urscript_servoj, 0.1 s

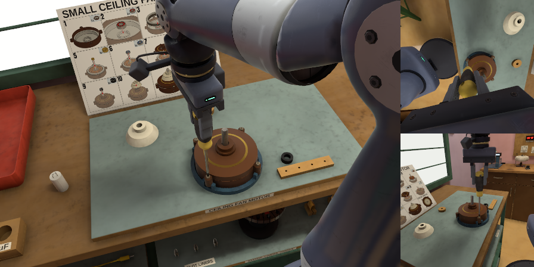R joints 1 9 96 0 75 97, 402 -7 236, 0 0 -100, 99 -15 0, 33. Torso joints 436. Base. Camera 22 190 674, 61 -31 -73, -53 -84 -8
servoj([0.0205, 0.1492, 1.6825, -0.0034, 1.3068, 1.6986])
rq_move(178)
set_torso([0.436])
set_base([0.000, 0.000, 0.0000])

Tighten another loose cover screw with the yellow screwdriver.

servoj([0.0209, 0.1485, 1.6741, -0.0046, 1.3172, 2.0038])
rq_move(199)
